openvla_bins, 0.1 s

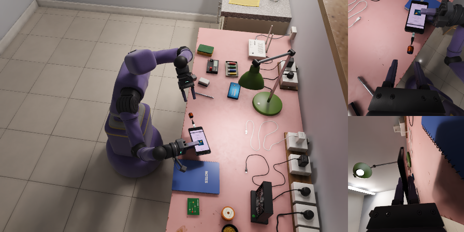R 102 131 1216, 94 -20 27, -11 58 80, 8. L 77 -88 1290, 25 95 18, -94 29 -20, 36. Camera 1143, 0 -57 -82

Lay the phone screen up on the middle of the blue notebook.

125 141 120 126 125 138 0 128 128 128 128 128 128 134
